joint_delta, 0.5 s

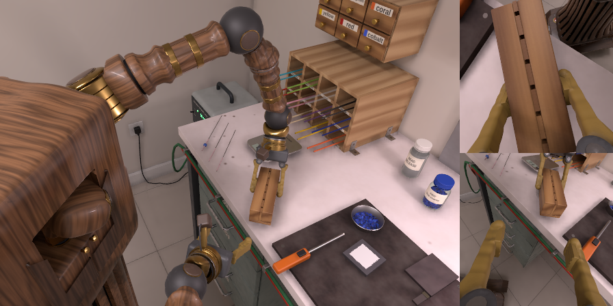R joints 83 7 63 108 2 20 80, 325 195 115, 8 87 -49, 100 -9 0, 85. L joints 119 35 -22 92 39 -48 19, 376 431 52, 3 -50 -86, -100 -6 0, 60. Torso joints 483. Camera 459 -256 779, -21 73 -66, 96 28 1

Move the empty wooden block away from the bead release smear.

L489544494431594510633491
